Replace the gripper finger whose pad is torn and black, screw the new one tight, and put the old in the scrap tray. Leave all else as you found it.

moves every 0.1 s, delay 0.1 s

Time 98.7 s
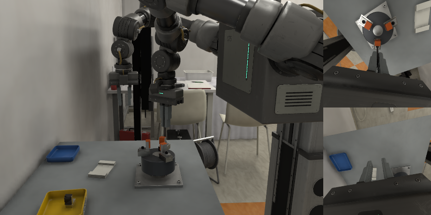C514 R461564519500600500599500510026e485473571 L501571473500600500429500570004e496466422

L501498498500542500500
L500495499500515499500
L500494501500479500500
L499496502500452500500
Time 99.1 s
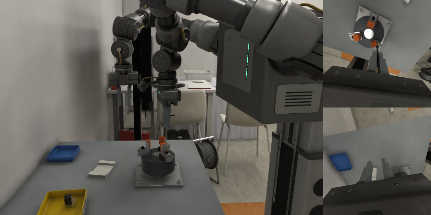C514 R461564519500600500599500510026e485473571 L502571472500600500479500598004e496465421

L499499502500437500500
L498500501500433500500
L498500501500433500500
L498500501500433500500
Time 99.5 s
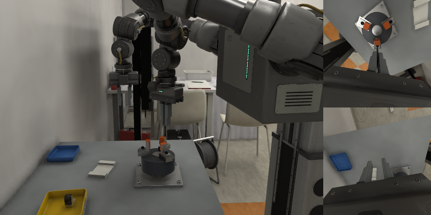C514 R461564519500600500599500510026e485473571 L501570473500600500419500559004e493469420

L498500500500432500500
L498500499500433500500e495511496
L498500499500433500500e497507497
L498500499500433500500
